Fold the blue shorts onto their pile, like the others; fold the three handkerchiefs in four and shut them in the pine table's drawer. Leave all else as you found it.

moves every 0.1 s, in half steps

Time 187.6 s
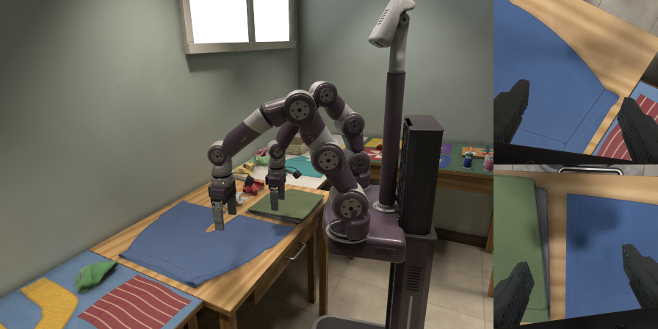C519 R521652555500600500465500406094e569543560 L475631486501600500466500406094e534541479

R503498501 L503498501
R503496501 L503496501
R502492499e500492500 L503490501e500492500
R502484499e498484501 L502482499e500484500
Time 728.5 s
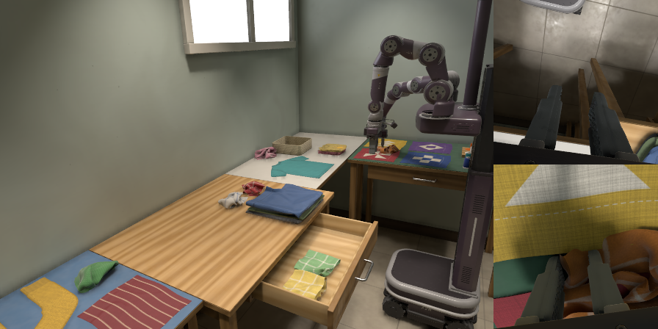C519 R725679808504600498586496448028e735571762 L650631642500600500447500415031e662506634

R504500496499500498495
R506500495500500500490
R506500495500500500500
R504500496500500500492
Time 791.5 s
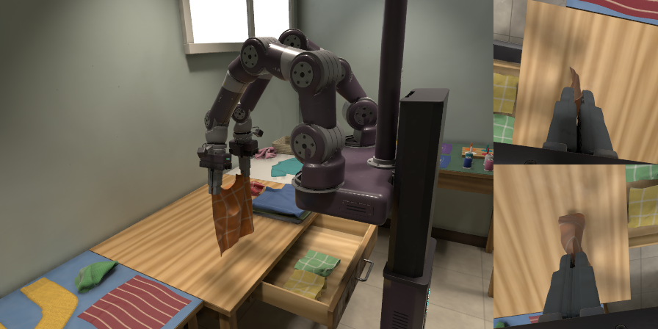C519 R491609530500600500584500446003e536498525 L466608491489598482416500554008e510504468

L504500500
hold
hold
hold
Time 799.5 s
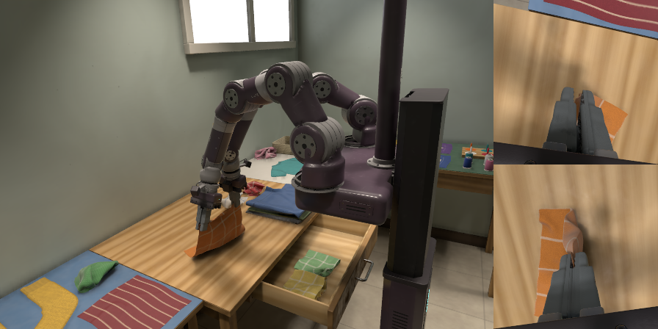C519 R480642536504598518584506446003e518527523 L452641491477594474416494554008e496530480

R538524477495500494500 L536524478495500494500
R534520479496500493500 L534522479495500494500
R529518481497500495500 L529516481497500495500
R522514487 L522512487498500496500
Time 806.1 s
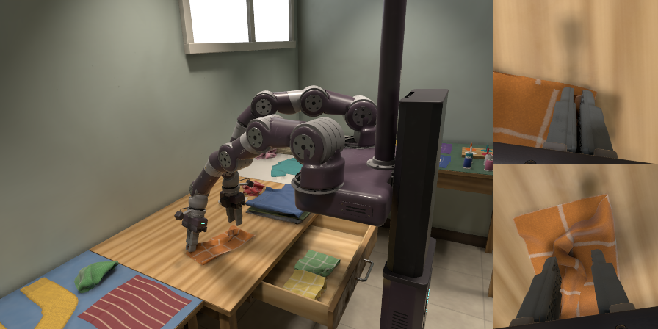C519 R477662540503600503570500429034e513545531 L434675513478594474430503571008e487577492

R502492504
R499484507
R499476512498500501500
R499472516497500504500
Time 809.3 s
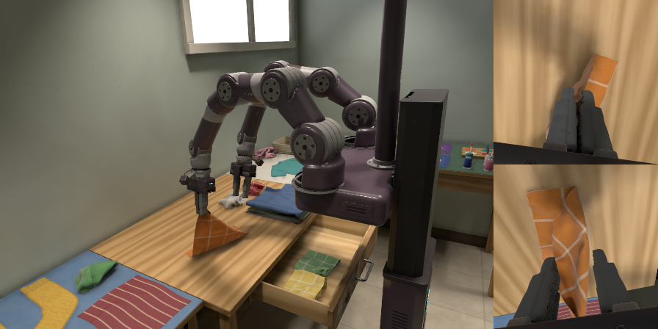C519 R484636545482594472581498441037e527522546 L451632507493599490422501563008e491526482

R507488492488496508500 L522442491504496496500
R507488492488496508500 L521442492504496496500
R507488492488494508500 L518444491504496498500
R506486495488496508500 L516444492504496498500
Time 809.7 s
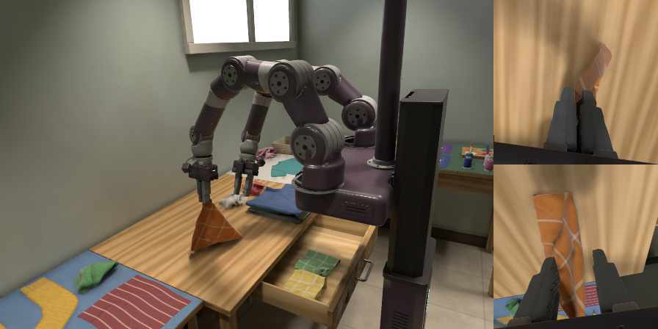C519 R485634544477590463583498444037e529521549 L455620505495600493420500561008e496515478

R505486493490496507500 L515446495503496496500
R506488490490496507500 L515446495503496496500
R504488489490496507500 L515446495503496496500
R502486490490496507500 L515448495503496496500
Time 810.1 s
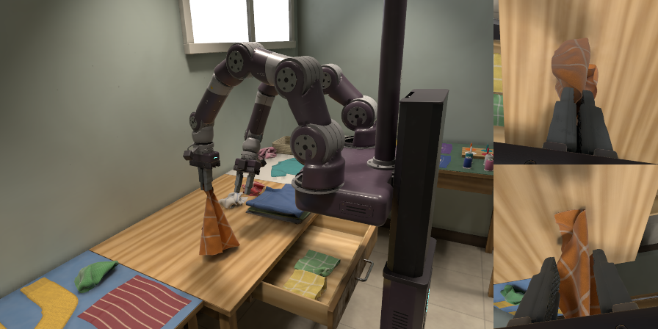C519 R486631542473586456584499446037e531521551 L458608504497600495419500558008e500507473

R503486487490496507500 L514448497504496498500
R503486487490496507500 L513448496504496498500
R501486488490498507500e496500511 L512450496503496496500e509486491
R501488488490498507500e496498506 L513452498503496496500e512474487
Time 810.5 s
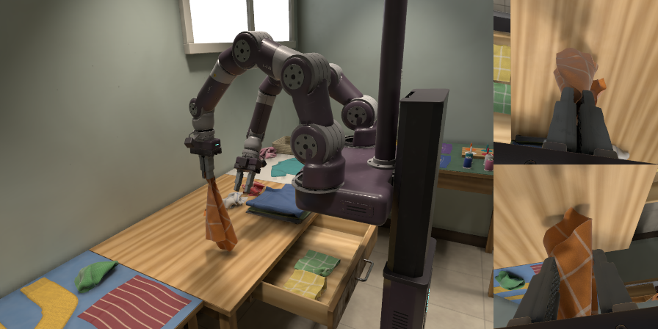C519 R486628540470581450586500449037e532520552 L461598504499600498417500556008e505501469

R501490488490496507500 L511456499504496498500
R501490488492496506500 L510462497504498498500
R502492490495498503500 L508472498501498497500
R501494493496498502500 L506480499
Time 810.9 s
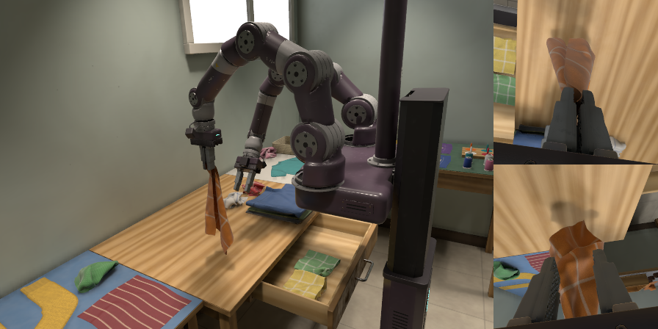C519 R486627538469577445587500451037e532521553 L462591504500600499416500554008e507496467

R501496497 L504488498
R502498499498500501500 L502496499502500499500
R502498499
hold
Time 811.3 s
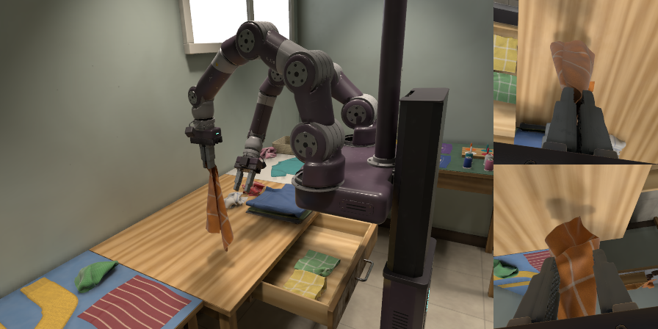C519 R486627537468576444587500451037e532521553 L462590504500600500416500554008e508495466

hold
hold
hold
hold
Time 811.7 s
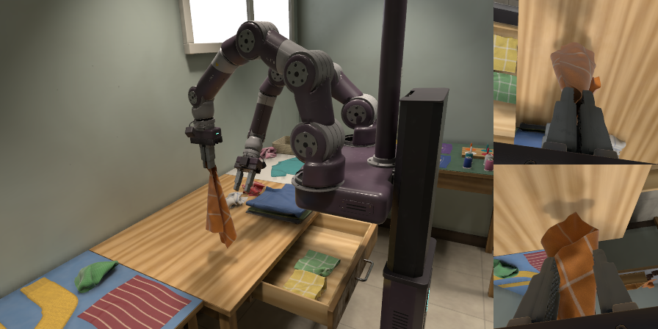C519 R486627537468576444587500451037e532521553 L462590504500600500416500554008e508495466

hold
hold
hold
hold
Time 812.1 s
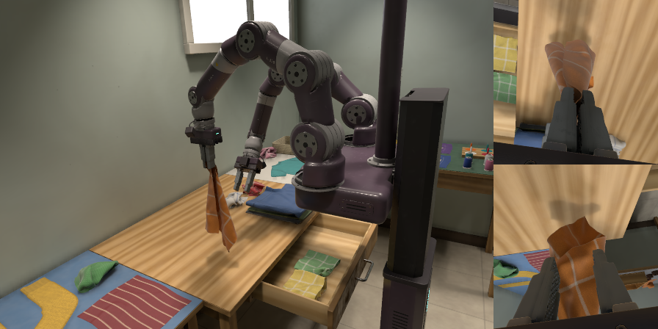C519 R486627537468576444587500451037e532521553 L462590504500600500416500554008e508495466

hold
hold
hold
hold
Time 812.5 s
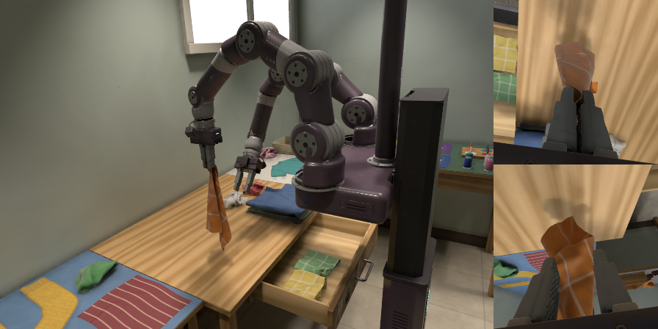C519 R486627537468576444587500451037e532521553 L462590504500600500416500554008e508495466

hold
hold
hold
hold
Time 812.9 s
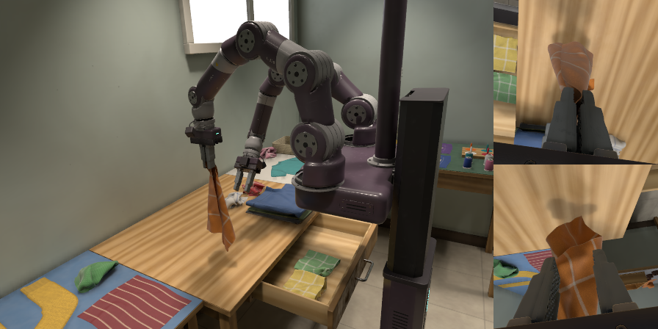C519 R486627537468576444587500451037e532521553 L462590504500600500416500554008e508495466

hold
hold
hold
hold
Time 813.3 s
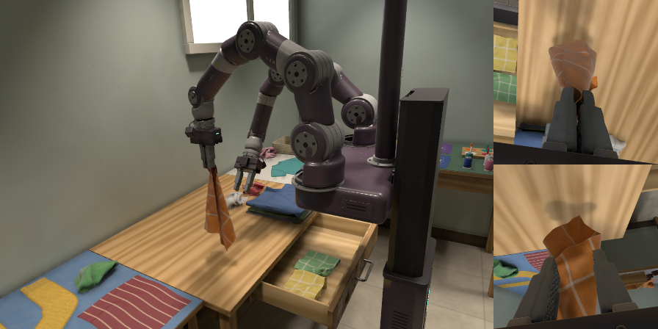C519 R486627537468576444587500451037e532521553 L462590504500600500416500554008e508495466

hold
hold
hold
hold
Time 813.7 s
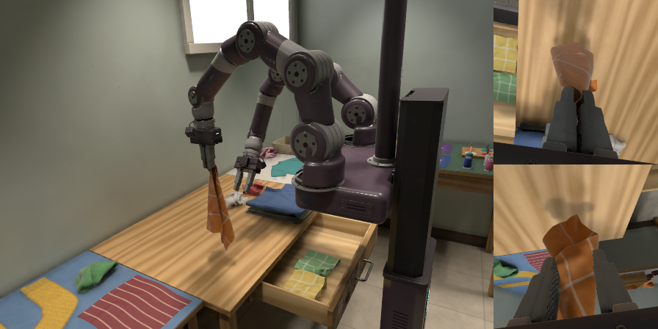C519 R486627537468576444587500451037e532521553 L462590504500600500416500554008e508495466

hold
hold
hold
hold
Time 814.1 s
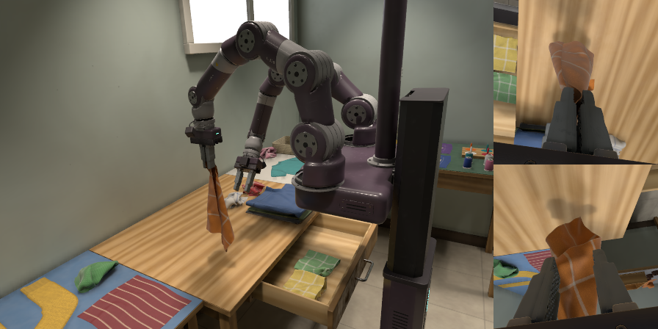C519 R486627537468576444587500451037e532521553 L462590504500600500416500554008e508495466

hold
hold
hold
hold
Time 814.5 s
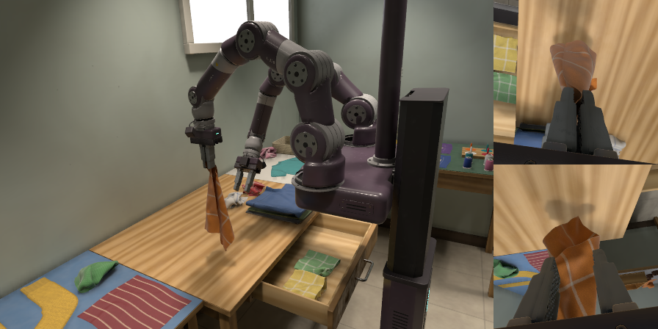C519 R486627537468576444587500451037e532521553 L462590504500600500416500554008e508495466

hold
hold
hold
hold
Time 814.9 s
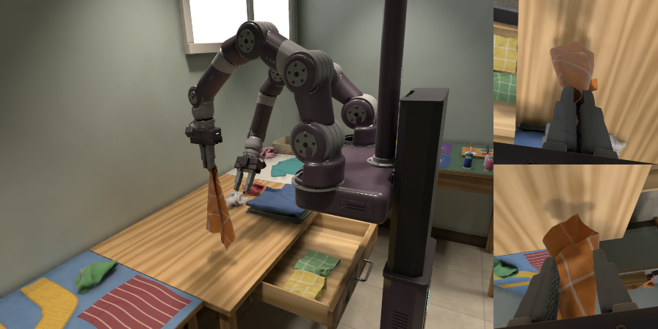C519 R486627537468576444587500451037e532521553 L462590504500600500416500554008e508495466

hold
hold
hold
hold
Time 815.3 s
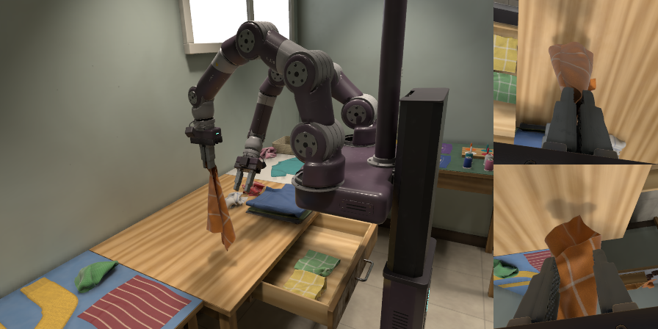C519 R486627537468576444587500451037e532521553 L462590504500600500416500554008e508495466

hold
hold
hold
hold
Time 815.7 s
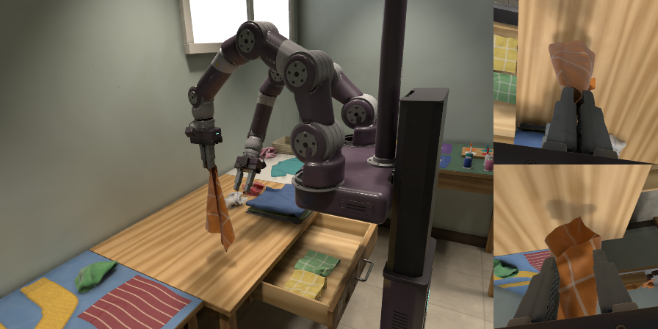C519 R486627537468576444587500451037e532521553 L462590504500600500416500554008e508495466

hold
hold
hold
hold
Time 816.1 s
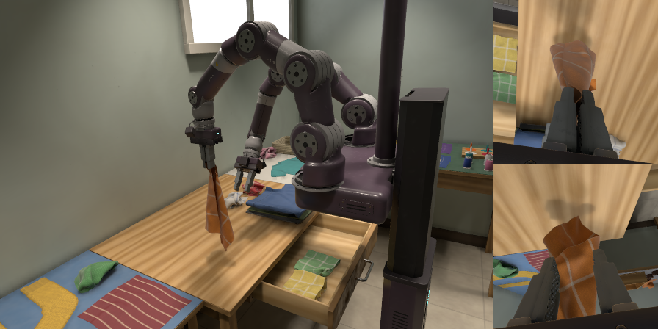C519 R486627537468576444587500451037e532521553 L462590504500600500416500554008e508495466

hold
hold
hold
hold
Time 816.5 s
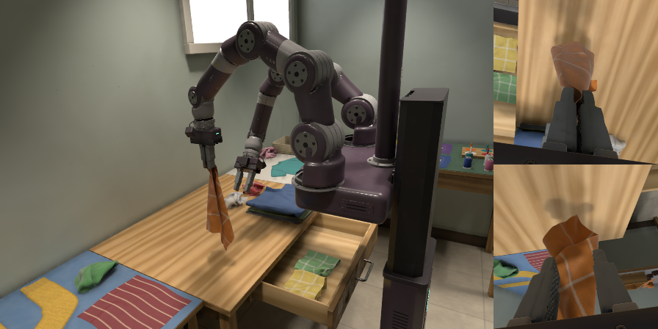C519 R486627537468576444587500451037e532521553 L462590504500600500416500554008e508495466

hold
hold
hold
hold
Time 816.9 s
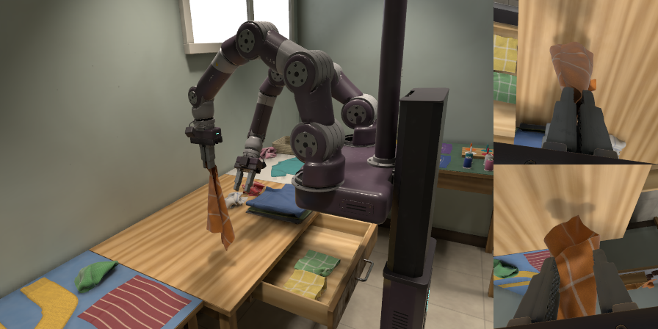C519 R486627537468576444587500451037e532521553 L462590504500600500416500554008e508495466

hold
hold
hold
hold
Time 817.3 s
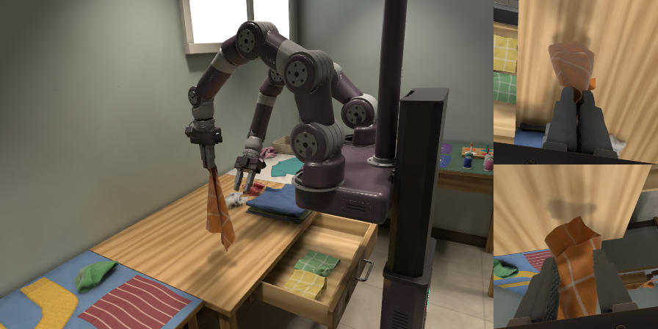C519 R486627537468576444587500451037e532521553 L462590504500600500416500554008e508495466

hold
hold
hold
hold
R501498497 L501498497500504500500
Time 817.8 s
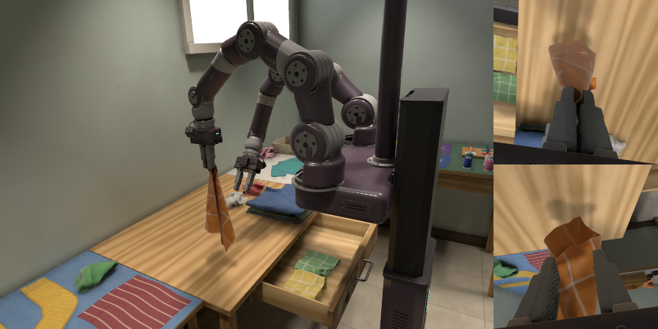C519 R486627537468576444587500451037e532521553 L462590504500600500416500554008e508495466

R499498494501498502500 L499498498500510500500
R497498490499496503500 L497498499501516502500
R496498488499496503500 L497500499501520502500
R496498488499496503500 L497500499500520500500
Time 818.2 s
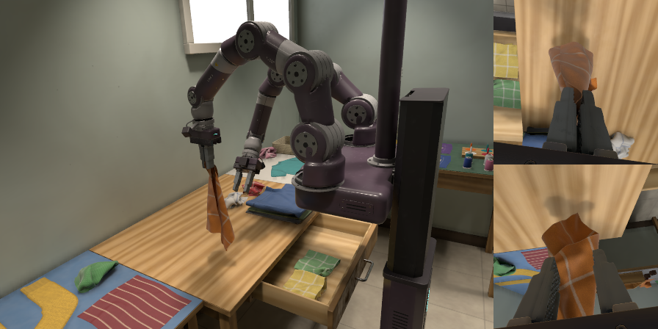C519 R485627536469576443588501452037e531521553 L462590504500600500421500561008e507495466

R496498488500496504500 L497500499500522500500
R496498488500496504500 L497500499500522500500
R498498487499496503500 L497498499501522502500
R498498487499496503500 L496498500501522502500
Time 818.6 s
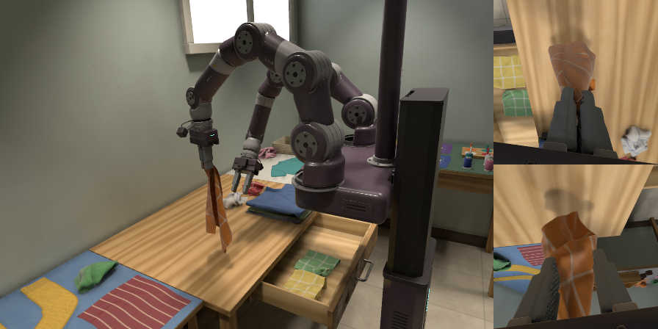C519 R483627533468575442590503456037e530522551 L460590504500600500434500575008e506496467

R496498487499496503500 L498500501498522501500
R496498487499496503500 L498500501498520501500
R496498488499496503500 L497500499500520500500
R496498488500496504500 L497500499500522500500
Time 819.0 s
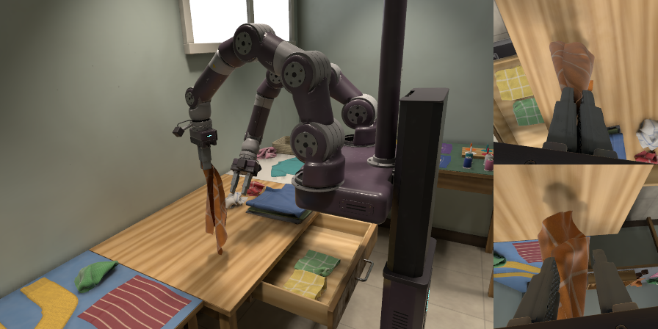C519 R482627531469574440591504458037e530522550 L460591504500600499445500584008e506496467

R496498488500496504500 L497500499501522502500
R496498488499496503500 L497498499501522502500
R496498488499496503500 L497498499500522500500
R496498488499494503500 L497500499500522500500
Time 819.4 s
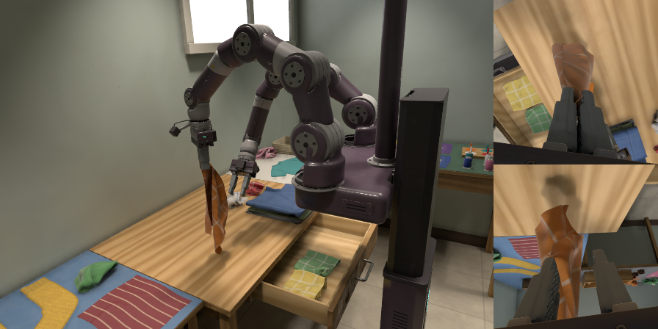C519 R481627529469573439592507461037e529523549 L458591504500600500462500593007e505497467

R496498488499494503500 L497500499500522500500
R496496488500496504500 L497500499500520500500
R496496488500496504503 L497500499500520500500
R496498488 L497500499500522500500
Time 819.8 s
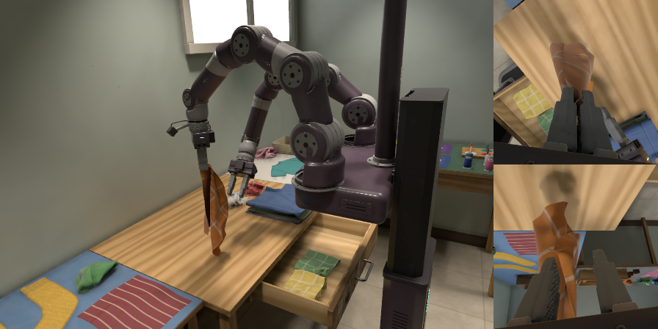C519 R480626526470572438593509465038e528524548 L457591504500600500478500598007e504497468

R496498488499496503500 L497500499501522502500
R496498488500496504500 L497500499501522502500
R496498488500496504500 L497500499500522500500
R496498488499496503500 L498498501500522500500
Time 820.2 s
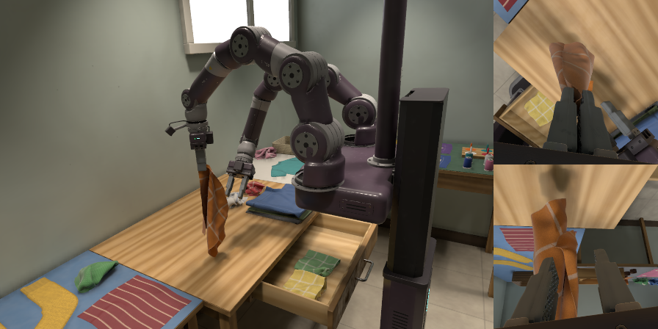C519 R478626524470571437594511467040e527524547 L456592504500600500495500600007e503498468

R496498488499496503500 L498500501500520500500
R496498488499496503500 L497500499500520500500
R496498488499496503500 L497500499500522500500
R496498488500496504500 L497498499500522500500
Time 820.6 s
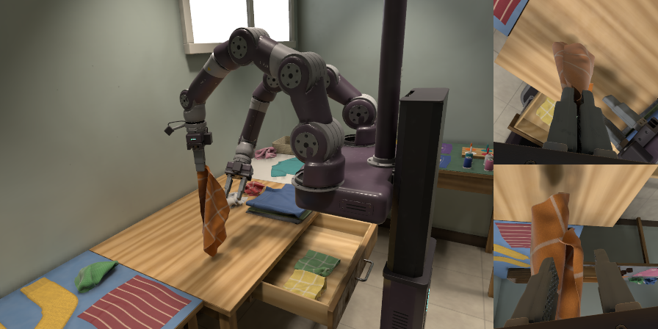C519 R477626521471570435595512470040e526525545 L455592504500600500511500599007e502498468

R496498488500496504500 L497498499501522502500
R497498490499496503500 L498500501501520502500
R498498492499496503500 L498500501500516500500
R499498494 L498498501500512500500
